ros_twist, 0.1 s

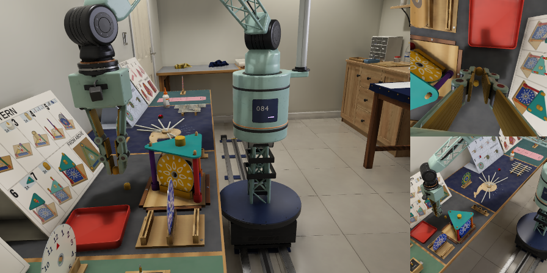R 837 -526 110, -1 1 -100, 0 -100 -1, 17. Camera 1536 -278 429, -94 -1 -34, 0 100 -4

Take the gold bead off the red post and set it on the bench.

twist: {linear: {x: -0.003, y: -0.005, z: -0.202}, angular: {x: 0.00, y: 0.00, z: 0.00}}
gripper: {position: 0.000}
